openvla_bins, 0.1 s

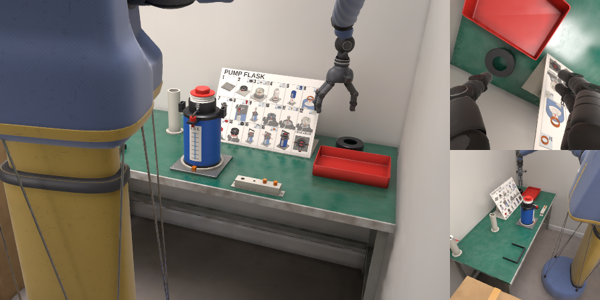R 461 -180 1861, -4 90 43, -99 3 -14, 129, tips 0 -77 177, 15 75 178, -15 75 178. Base. Camera 846, 2 -90 -43

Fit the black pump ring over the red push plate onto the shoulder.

141 139 136 127 130 129 217 128 128 128 128 128 128 128 128 128 128 128 128
